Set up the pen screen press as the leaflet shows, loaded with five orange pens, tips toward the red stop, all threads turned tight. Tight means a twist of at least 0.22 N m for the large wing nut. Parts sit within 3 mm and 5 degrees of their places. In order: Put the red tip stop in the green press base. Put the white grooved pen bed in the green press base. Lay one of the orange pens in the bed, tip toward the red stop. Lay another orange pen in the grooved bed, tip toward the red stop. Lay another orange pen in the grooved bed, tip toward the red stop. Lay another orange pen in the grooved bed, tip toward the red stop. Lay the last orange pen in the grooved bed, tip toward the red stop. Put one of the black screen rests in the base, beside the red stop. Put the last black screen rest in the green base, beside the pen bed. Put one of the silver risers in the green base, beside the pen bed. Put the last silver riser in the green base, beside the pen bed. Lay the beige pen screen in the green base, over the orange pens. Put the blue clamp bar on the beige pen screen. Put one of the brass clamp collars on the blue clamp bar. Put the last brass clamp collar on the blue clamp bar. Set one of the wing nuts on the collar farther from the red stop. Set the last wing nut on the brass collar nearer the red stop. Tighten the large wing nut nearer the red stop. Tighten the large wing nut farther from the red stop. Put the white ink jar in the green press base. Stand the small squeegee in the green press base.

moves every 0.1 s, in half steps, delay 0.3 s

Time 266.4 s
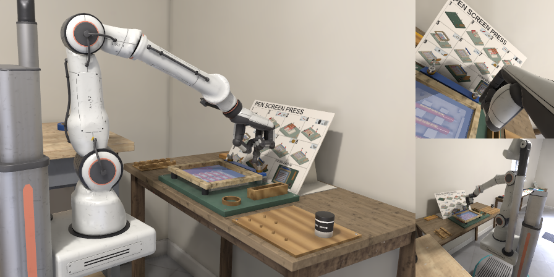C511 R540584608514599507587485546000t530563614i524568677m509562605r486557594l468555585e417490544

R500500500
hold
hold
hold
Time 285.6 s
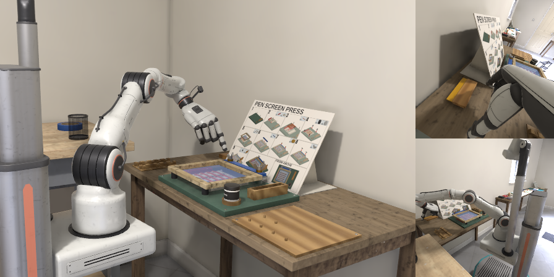C511 R511595710529594519559498419094t521486675i521642678m509562605r486557594l469556584e443530620

R521504486504498498500
hold
hold
hold
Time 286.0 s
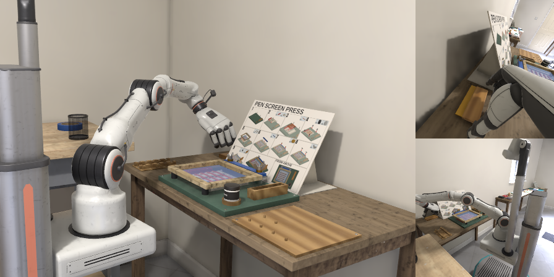C511 R524599710532592522559499419094t521486675i521642678m509562605r486557594l469556584e449536622

hold
R502496498
R504496496
hold
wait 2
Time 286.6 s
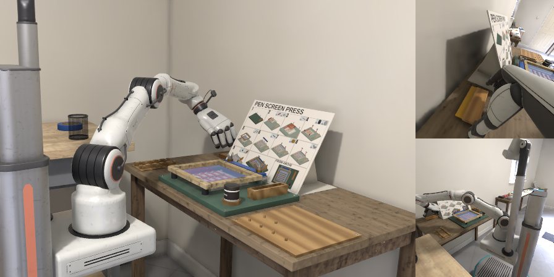C511 R525599710532592523560499420094t521486675i521642678m509562605r486557594l469556584e449534621

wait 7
R500496496
hold
hold
hold
hold
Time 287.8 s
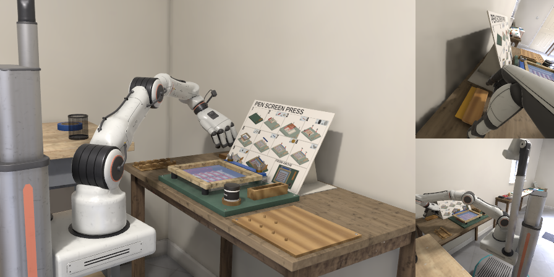C511 R525599710532592522560499420094t521486675i521642678m509562605r486557594l469556584e449534621

R498510496
R496522496498500500500
R496532496
R498534496
R500526496
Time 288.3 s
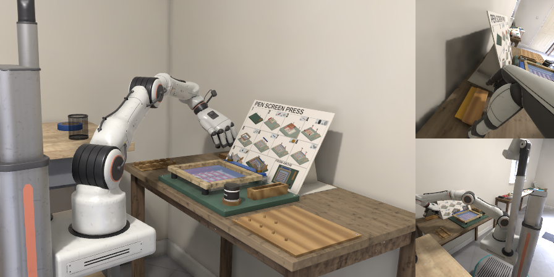C511 R525599710532592523560499420094t521486675i521642678m509562605r486557594l469556584e449533621

R500512498
hold
hold
Rt500507501i500501500
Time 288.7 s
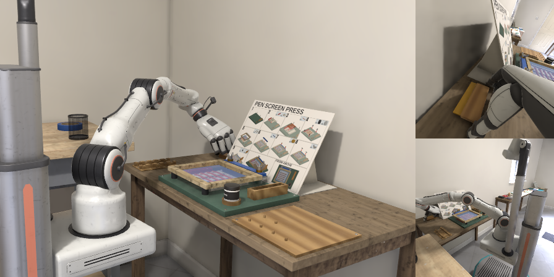C511 R525607709532592521560498420094t521486675i521642678m509562605r486557594l469556584e449535622

Rt500513501i500495500
Rt500515501i500491500
Rt500513500i500490499
Rt500501500i500501500
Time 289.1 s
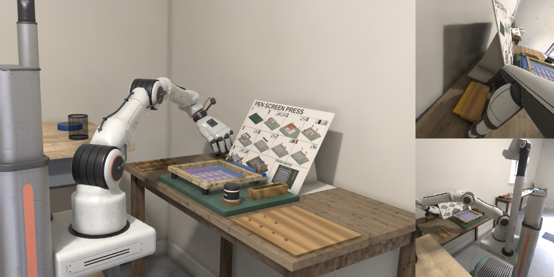C511 R525607709532592522560498420090t521490676i521642678m509562605r486557594l469556584e449535622

Rt499502501i500501501m500500498r500500498l501500499
Rm500500497r500501497l501500498
Rt500505500i501494500m500500496r500500496l501500497
Rt500505500m500500497r500501497
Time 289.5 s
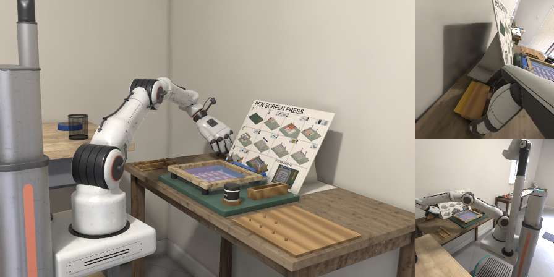C511 R525607709532592522560498420080t522498676i521638678m509562605r486557594l469556584e449535622

Ri500496500m500500498l500501498
Rr500501498
R500496498m500500499
R500484496
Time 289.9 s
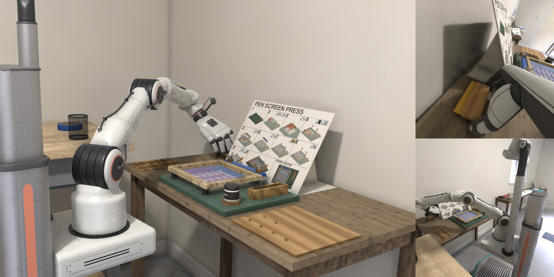C511 R525607709532592522560499420079t522498676i522636678m509562601r486558590l470556581e450535622

R500472496
R500464498
R500466498
R500476498
hold
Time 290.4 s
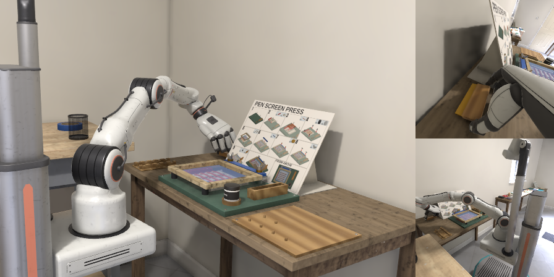C511 R525604709532592522560498420079t521499676i521637678m509562600r486558589l470557580e449534621

hold
hold
Rt500506501i500494501
R500494496t500510501i500490502m500500498r499500498l500500498
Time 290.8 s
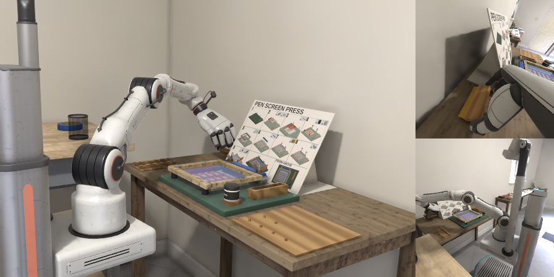C511 R525600709532592522560498420079t521499676i521637678m509562600r486558589l470557580e449534621

R498480498t500512501i500487502m500500496r499500496l500501497
R494460500i501488502m500500496l501501497
R480434501m500500496r500501496l501501497
R464414501m500500496r500501496l501501497
R445412490500498500500
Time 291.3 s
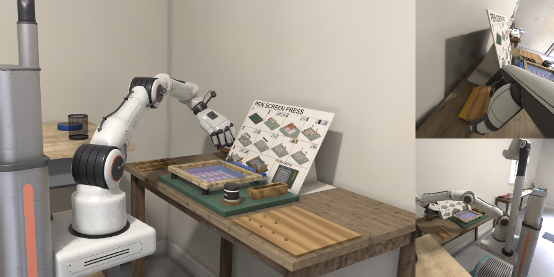C511 R525599709532592522560498420078t521499676i521636678m509562598r486558587l469557579e449534621

R434420475t501512501m500501496r500501497l500501497
R427426457498498502500
R426438443498496504500
R427448431496492504500m500501498r500502498
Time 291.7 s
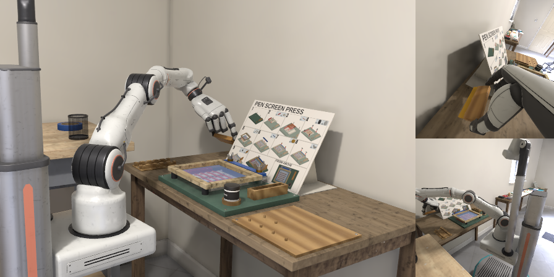C511 R519585710532592522560498420078t521499676i522636678m509562593r486559583l470558575e446529619

R432456421494492504500
R435464413492490507500
R443470406493488509500
R452478399489484511500
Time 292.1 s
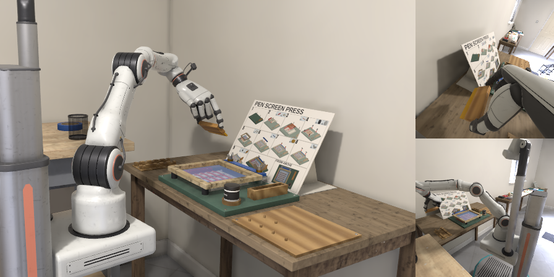C511 R503570701530593523563499422078t521499677i522636678m509563590r486559580l469559573e437511605

R462482395487480511500
R474488392485478513500
R484492387483476513500
R498496388481472513500
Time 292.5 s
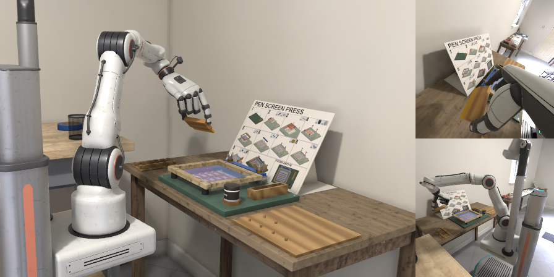C511 R488563679523595521571499430079t521500677i522636678m509564589r486561579l469559572e431497584

R508500393481470513500
R517502400479470512500
R525504406479470510500
R532508415479470508500
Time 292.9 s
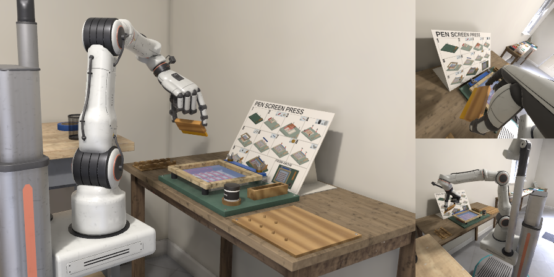C511 R484562656510598514584499445079t521500677i522636678m509564589r486561579l469559572e428490560

R538510421478470506500
R543510425478470504500
R549510426476470504500
R551512434478472502500
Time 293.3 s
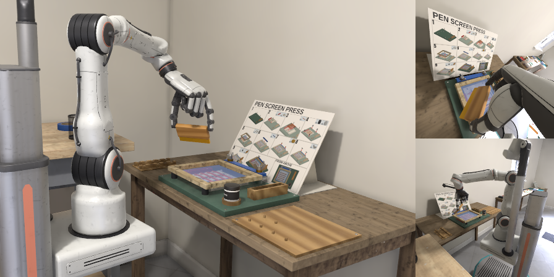C511 R488563635500600501594500467079t521500677i522636678m509564589r486561579l469559572e424489542

R555514436478470500500
R558514438478468498500
R562516441478470498500
R564516445478470496500
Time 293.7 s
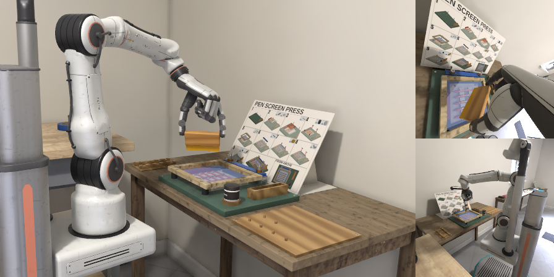C511 R498566618498599485599501490079t522500677i522636678m509564589r486561579l469559572e419490535

R568518447477468494500
R572520448479468494500
R577522450479470492500t502512501i499488501
R579522452481470489500
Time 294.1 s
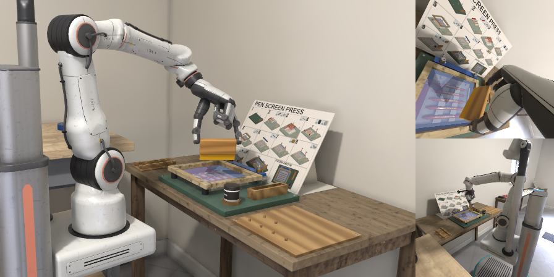C511 R511569605503595469599501513079t522500677i522636678m509564589r486561579l469559572e415491534

R583524454481468489500
R585528454481468489500
R581528458485472487500
R562524467491482489500t499512501i501489502
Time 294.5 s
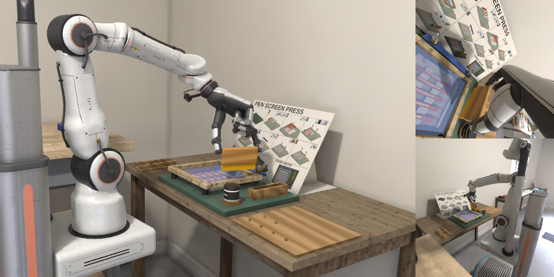C511 R528574593516589456593501536079t523499677i521635678m509564589r486561579l469559572e414491537

R537518479495490492500
R517508491
R506502498
hold
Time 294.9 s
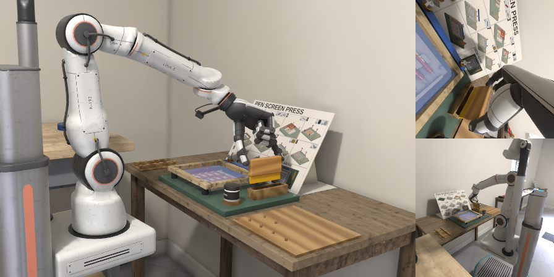C511 R545579584530582451585501553079t523499677i521635678m509564589r486561579l469559572e417490543

hold
hold
hold
R498500500
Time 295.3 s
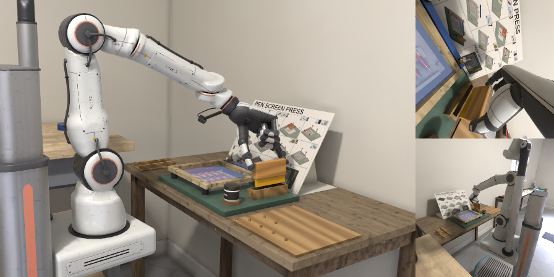C511 R547581583532581451584500555079t523499677i521636678m509564589r486561579l469559572e418490543

Rt498512501
R500500500
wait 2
R498500502502500504500
R498502504506500506500
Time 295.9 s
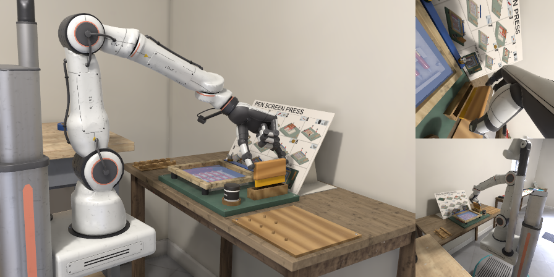C511 R547581583532581451584500555079t521500677i521636678m509564589r486561579l469559572e418490543

R500502504509500507500
R500502504509500507500
R500508506505500508500
R500518506498500506500
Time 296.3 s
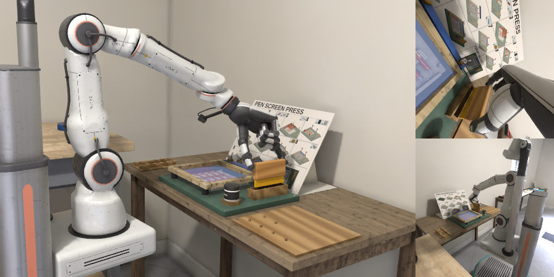C511 R547581583530583453584501555079t521500677i521636678m509564589r486561579l469559572e418490544

R502520504496500506500
R502518502496500506500
R500512500
R500506498498500502500
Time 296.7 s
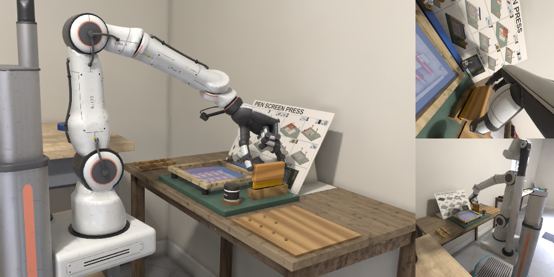C511 R547584585526585455584504555079t521500677i521636678m509564589r486561579l469559572e421489545

R500502496
R502504496
R502504496t501511501
R504504496
